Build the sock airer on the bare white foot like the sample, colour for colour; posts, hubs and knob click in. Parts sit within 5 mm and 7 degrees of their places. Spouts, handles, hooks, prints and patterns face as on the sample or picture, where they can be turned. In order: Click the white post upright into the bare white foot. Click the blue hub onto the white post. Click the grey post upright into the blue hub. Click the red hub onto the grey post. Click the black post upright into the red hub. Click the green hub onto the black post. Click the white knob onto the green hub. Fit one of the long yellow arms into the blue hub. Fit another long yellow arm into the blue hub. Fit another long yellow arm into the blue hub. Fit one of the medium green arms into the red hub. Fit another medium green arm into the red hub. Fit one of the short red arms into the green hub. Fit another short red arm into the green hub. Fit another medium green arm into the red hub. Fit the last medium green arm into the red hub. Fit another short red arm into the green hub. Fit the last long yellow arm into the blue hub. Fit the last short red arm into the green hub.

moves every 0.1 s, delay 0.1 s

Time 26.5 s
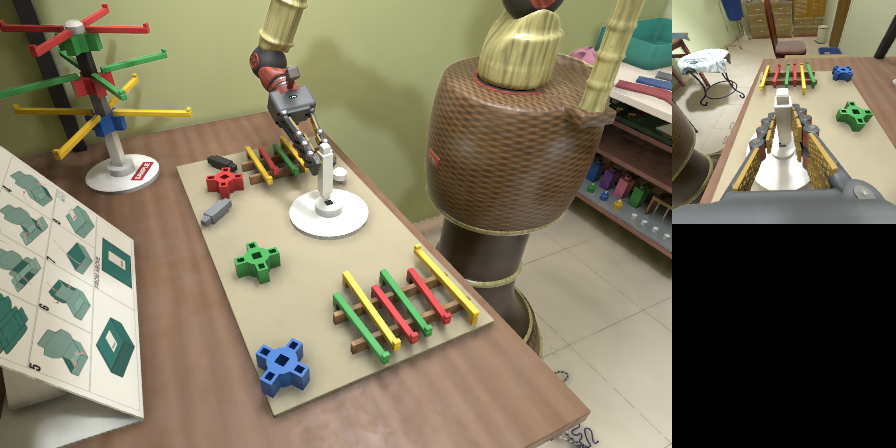C538 R489618459543547423413500451024e511496512

R475495485520507510500
R474500485525509512500
R474504486528510512500
R474506487529510512500
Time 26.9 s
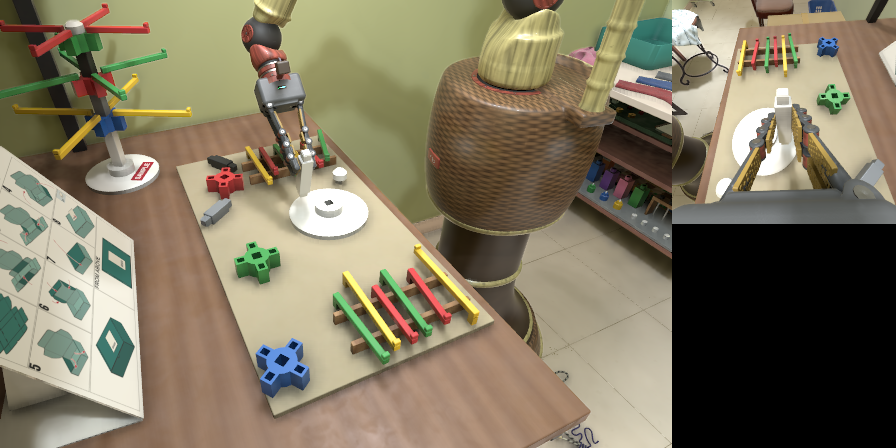C538 R479617454528572437408500460024e519483505

R474508487529510511500
R473508486529510510500
R474510486529510509500
R475511487529510508500
